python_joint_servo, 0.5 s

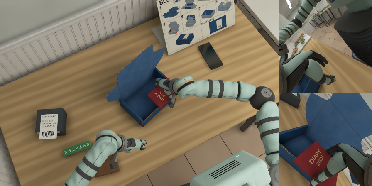R joints 90 38 -68 89 81 -78 71, 591 2 124, -1 -1 -100, 90 44 -2, 80, tips 13 -10 103, 18 83 106, 3 83 105. L joints 40 73 -21 127 130 -87 -10, 379 199 128, 0 0 -100, 0 100 0, 40, tips 13 -13 105, 18 -66 106, 4 -66 105. Torso joints 195. Base. Camera 103 243 1323, 39 -10 -91, -29 -96 -2
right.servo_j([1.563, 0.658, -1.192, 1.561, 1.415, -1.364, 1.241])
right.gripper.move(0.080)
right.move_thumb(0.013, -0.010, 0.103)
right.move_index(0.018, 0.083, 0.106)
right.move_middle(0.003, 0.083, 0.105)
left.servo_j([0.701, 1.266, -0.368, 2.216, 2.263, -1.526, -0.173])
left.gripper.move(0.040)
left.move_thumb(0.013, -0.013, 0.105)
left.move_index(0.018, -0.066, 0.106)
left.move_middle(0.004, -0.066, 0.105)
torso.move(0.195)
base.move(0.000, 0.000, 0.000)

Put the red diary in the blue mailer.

right.servo_j([1.507, 0.399, -1.227, 1.222, 1.249, -1.187, 1.106])
right.gripper.move(0.065)
right.move_thumb(0.012, 0.021, 0.106)
right.move_index(0.018, 0.066, 0.108)
right.move_middle(0.003, 0.067, 0.104)
left.servo_j([0.702, 1.265, -0.369, 2.218, 2.262, -1.525, -0.171])
left.gripper.move(0.041)
